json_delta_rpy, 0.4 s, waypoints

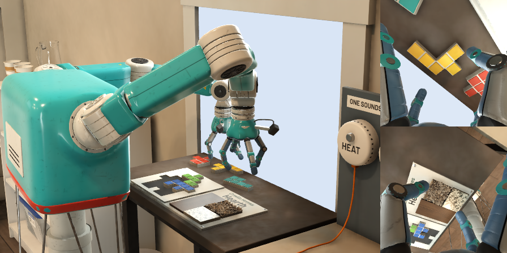R 410 -253 163, 0 0 -100, -97 24 0, 61, tips 0 -37 123, 96 0 108, 0 37 123, -96 0 108. L 568 132 63, -1 1 -100, -99 -13 1, 88, tips 0 51 123, 92 0 112, 0 -51 123, -94 0 110. Base. Camera -405 -1605 699, 43 87 -26, 89 -45 -2

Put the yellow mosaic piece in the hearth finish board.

{"right": {"position": {"x": -0.2, "y": 0.0, "z": 0.1}, "thumb": {"thumb_x": 0.0, "thumb_y": 0.0, "thumb_z": -0.1}, "index": {"index_x": -0.1, "index_y": 0.0, "index_z": 0.1}, "middle": {"middle_x": 0.0, "middle_y": -0.2, "middle_z": -0.1}, "ring": {"ring_x": 0.1, "ring_y": 0.0, "ring_z": 0.1}}, "left": {"position": {"x": -2.9, "y": -2.5, "z": -46.3}, "rotation": {"roll": 0.3, "pitch": -0.7, "yaw": -1.2}, "thumb": {"thumb_x": 0.0, "thumb_y": 0.2, "thumb_z": 0.0}, "index": {"index_x": 4.1, "index_y": 0.0, "index_z": -4.0}, "middle": {"middle_x": 0.0, "middle_y": -0.5, "middle_z": -0.7}, "ring": {"ring_x": -2.5, "ring_y": 0.0, "ring_z": -2.4}}}
